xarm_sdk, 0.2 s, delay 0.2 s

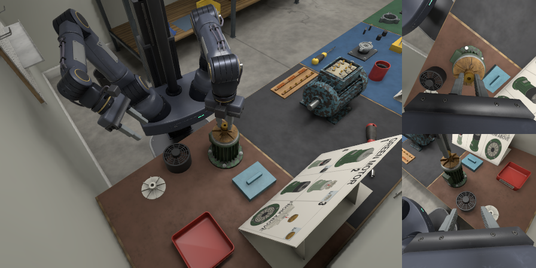R 419 -239 210, 36 51 -78, 82 -58 0, 56. L 511 17 174, 0 0 -100, 74 67 0, 24. Base. Camera 976 -234 795, -59 21 -78, 43 90 -9
right.set_servo_cartesian([419.2, -239.3, 210.3, -180.0, -38.5, 54.7])
right.set_gripper_position(429)
left.set_servo_cartesian([510.6, 16.6, 174.3, -180.0, -0.1, 132.1])
left.set_gripper_position(188)
base.move(0.0, 0.0, 0.0)

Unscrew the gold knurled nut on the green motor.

right.set_servo_cartesian([419.1, -239.7, 210.1, -179.9, -38.5, 54.7])
left.set_servo_cartesian([510.3, 16.0, 176.1, -180.0, -0.1, 184.6])
left.set_gripper_position(112)
